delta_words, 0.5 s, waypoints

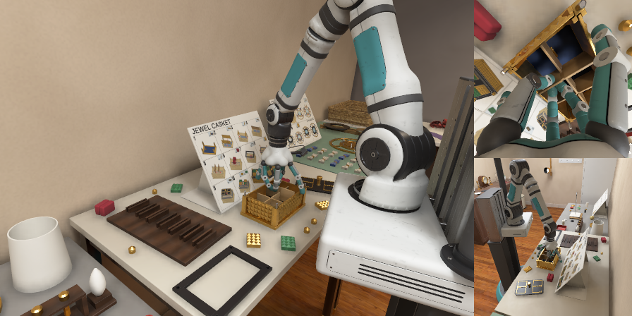R 151 443 926, 3 100 0, -62 2 -78, 3, tips 0 -8 147, 89 -29 145, 6 7 148, -7 7 147, -89 -29 145. Base. Camera 518, 2 35 94, 100 -5 0

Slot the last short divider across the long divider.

R down 18 close 2t500506496i500500500m494493495r505494496l499500500 B500500500
